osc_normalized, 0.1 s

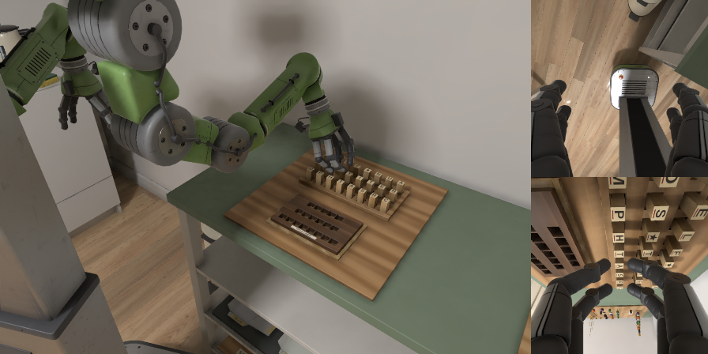R 444 -497 105, -20 -44 -87, 91 -42 1, 19, tips 18 -18 146, 18 18 146, -18 18 146, -18 -18 146. L 359 148 192, 0 0 -100, 0 -100 0, 126, tips 18 74 147, 18 -74 147, -18 -74 147, -18 74 147. Base. Camera -405 -518 665, 79 21 -58, 24 -97 -2

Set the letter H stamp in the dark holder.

[0.002, 0.015, -0.033, 0.000, 0.000, 0.000, 0.69, 0.000, 0.000, 0.000, 0.000, 0.000, 0.000, 0.000, 0.000, 0.000, 0.000, 0.000, 0.000, 0.000, 0.000, 0.000, 0.000, 0.000, 0.000, -1.00, 0.000, 0.000, 0.000, 0.000, 0.000, 0.000, 0.000, 0.000, 0.000, 0.000, 0.000, 0.000, 0.000, 0.000, 0.000]
